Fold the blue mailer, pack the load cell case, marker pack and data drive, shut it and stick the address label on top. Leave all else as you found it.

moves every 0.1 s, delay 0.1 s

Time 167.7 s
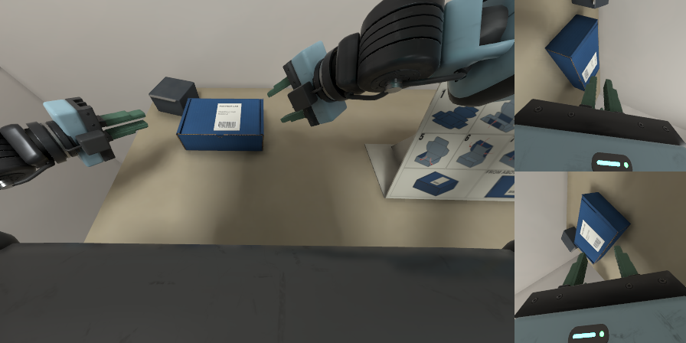C560 R511564322453573549551568447050e609510272 L435570319557534574521406527014e353541221 E501560

hold
hold
hold
hold
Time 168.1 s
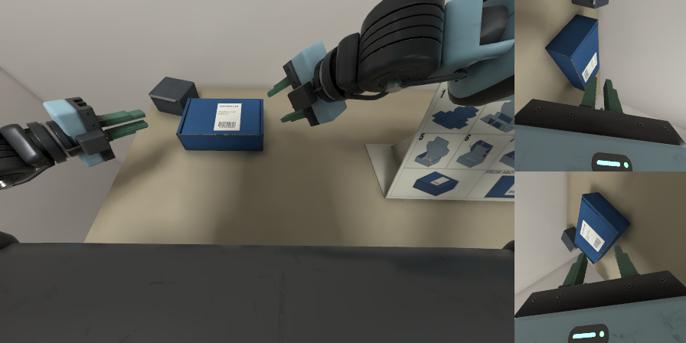C560 R511564322453573549551568447050e609510272 L435570319557534574521406527014e353541221 E501560

done
